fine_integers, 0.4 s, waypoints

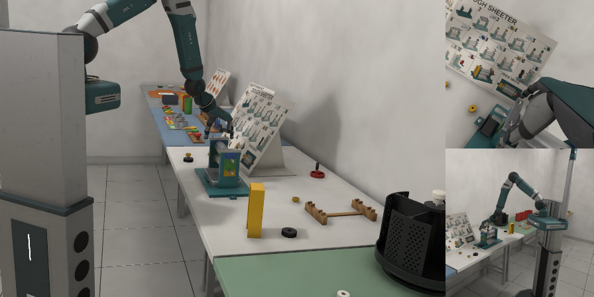R 505 -282 1011, 20 14 -97, 60 -80 1, 59, tips 15 -4 124, 15 97 126, 6 43 71. Base. Camera -944 -892 1389, 89 37 -26, 39 -92 6
50452,-28209,101079,-28946,-9637,-3677,5867,1513,-385,12432,1489,9660,12586,626,4305,7078,0,0,0

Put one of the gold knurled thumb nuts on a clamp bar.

50458,-28202,103355,-29003,-9689,-3736,5889,1522,-421,12435,1496,9717,12584,626,4323,7370,-8,0,7
